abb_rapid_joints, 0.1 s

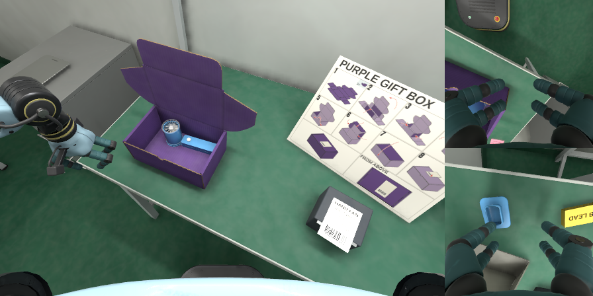R joints 74 99 -107 75 -77 59 -10, 269 -664 65, 0 0 -100, -95 32 0, 69, tips 19 -43 129, 19 43 130, -19 43 129, -19 -43 130. L joints 85 80 -99 119 -97 79 133, 394 328 150, 0 0 -100, -4 100 0, 37, tips 19 27 111, 19 -26 111, -19 -27 111, -19 27 111. Torso joints 754. Base. Head 0 57. Camera 122 -4 641, 54 0 -84, 0 -100 0
T_ROB_R: MoveAbsJ [73.8,99.4,-107.4,74.8,-77.4,58.8,-10.0], vmax, fine, tool0;
T_ROB_R: g_MoveTo 69.4;
T_ROB_R: Set_thumb [18.6,-42.8,129.3];
T_ROB_R: Set_index [18.6,42.8,129.5];
T_ROB_R: Set_middle [-18.6,43.2,129.2];
T_ROB_R: Set_ring [-18.6,-42.8,129.5];
T_ROB_L: MoveAbsJ [85.5,79.7,-98.9,119.0,-97.5,78.5,132.7], vmax, fine, tool0;
T_ROB_L: g_MoveTo 37.2;
T_ROB_L: Set_thumb [18.6,27.0,111.3];
T_ROB_L: Set_index [18.6,-26.4,110.7];
T_ROB_L: Set_middle [-18.6,-26.9,111.2];
T_ROB_L: Set_ring [-18.6,26.6,111.0];
Set_torso [754.4];
Set_base [0.0,0.0,0.0];
Set_head [0.1,57.1];

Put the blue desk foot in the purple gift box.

T_ROB_R: MoveAbsJ [73.9,99.7,-107.2,75.2,-77.7,58.8,-9.7], vmax, fine, tool0;
T_ROB_R: g_MoveTo 68.9;
T_ROB_R: Set_index [18.6,42.5,129.7];
T_ROB_R: Set_middle [-18.6,43.6,129.5];
T_ROB_R: Set_ring [-18.6,-43.0,129.9];
T_ROB_L: MoveAbsJ [85.4,79.8,-98.9,118.9,-97.4,78.5,132.5], vmax, fine, tool0;
T_ROB_L: g_MoveTo 37.8;
T_ROB_L: Set_thumb [18.6,27.4,111.5];
T_ROB_L: Set_index [18.6,-27.3,110.8];
T_ROB_L: Set_middle [-18.6,-27.1,111.3];
T_ROB_L: Set_ring [-18.6,27.8,111.1];
Set_base [-2.3,-34.4,2.7];
